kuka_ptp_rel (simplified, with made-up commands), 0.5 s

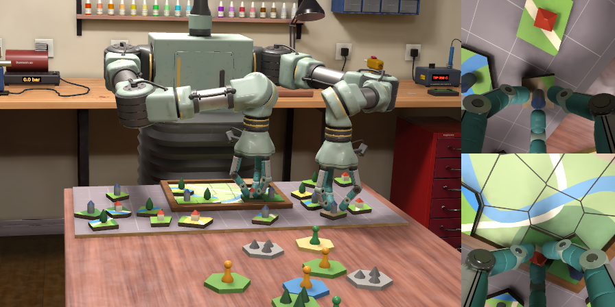R joints 82 3 -80 89 -142 124 132, 465 59 793, -1 -2 -100, 2 100 -2, 11, tips 0 -13 145, 12 6 145, -13 7 145. L joints 85 35 -83 82 -133 114 67, 574 225 790, 0 0 -100, 52 85 0, 23, tips 0 20 146, 16 -10 146, -17 -10 146. Torso joints 215. Base. Camera 2166 -373 1299, -95 21 -23, 21 98 3

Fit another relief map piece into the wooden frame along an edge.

R: PTP_REL {A1 -0.22, A2 -0.06, A3 -0.13, A4 -0.32, A5 -0.08, A6 -0.30, A7 -0.09}
R: GRIP(0.0)
R: SET_thumb({thumb_x 0.0, thumb_y -3.7, thumb_z 1.8})
R: SET_index({index_x 4.8, index_y 3.7, index_z 3.3})
R: SET_middle({middle_x -4.7, middle_y 3.7, middle_z 3.3})
L: PTP_REL {A1 -0.16, A2 -0.06, A3 -0.03, A4 -0.23, A5 0.00, A6 -0.21, A7 -0.06}
L: GRIP(18.9)
L: SET_thumb({thumb_x 0.0, thumb_y -6.0, thumb_z 0.0})
L: SET_index({index_x -4.3, index_y 3.3, index_z -0.1})
L: SET_middle({middle_x 4.4, middle_y 2.1, middle_z -0.1})
